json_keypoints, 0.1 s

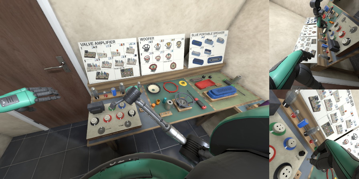R 440 -104 123, 8 -32 -94, 99 14 4, 0, tips 15 40 125, 16 55 126, 7 45 63, -10 43 56, -22 42 51. L 432 333 240, 52 -7 -85, -28 93 -24, 96, tips 15 12 123, 21 -106 124, 4 -106 125, -13 -107 122, -28 -104 102. Base. Head -14 46. Camera 89 -19 603, 66 -17 -73, -25 -97 1
{"right": {"points": [430.6, -65.5, 236.4, 430.5, -105.1, 122.7, 450.3, -102.4, 123.5], "thumb": [15.1, 39.6, 124.5], "index": [16.3, 55.4, 125.9], "middle": [6.6, 44.8, 62.8], "ring": [-10.0, 42.8, 56.0], "little": [-21.8, 41.6, 50.9]}, "left": {"points": [369.6, 341.2, 341.6, 416.4, 387.0, 225.5, 448.5, 279.2, 253.9], "thumb": [15.1, 12.0, 123.1], "index": [21.1, -105.7, 124.2], "middle": [4.0, -106.2, 125.3], "ring": [-12.5, -106.9, 121.5], "little": [-28.1, -104.4, 102.2]}, "base": [0.0, 0.0, 0.000], "head": [-0.249, 0.800]}

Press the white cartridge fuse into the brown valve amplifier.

{"right": {"points": [440.7, -46.9, 239.0, 442.9, -86.7, 125.3, 462.6, -83.3, 126.3], "thumb": [16.1, 50.0, 121.5], "index": [18.2, 45.5, 122.7], "middle": [6.6, 44.9, 63.3], "ring": [-10.1, 43.1, 55.9], "little": [-21.5, 41.6, 50.9]}, "left": {"points": [369.3, 340.8, 342.2, 416.2, 386.6, 226.1, 448.3, 278.8, 254.5]}, "head": [-0.250, 0.798]}
